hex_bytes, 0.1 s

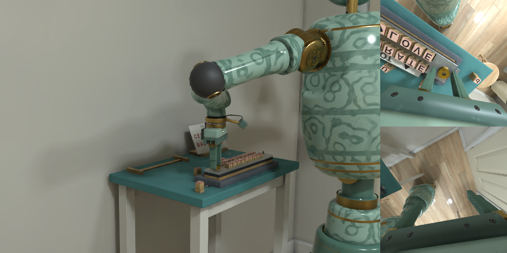R 683 96 1985, 0 100 0, 78 0 63, 110. L 83 373 1457, 0 100 0, -35 0 -94, 36. Base. Camera 438, 0 17 99, 100 -1 0

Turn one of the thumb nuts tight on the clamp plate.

8008008008008008000008017F57FA800805527AC8800800800
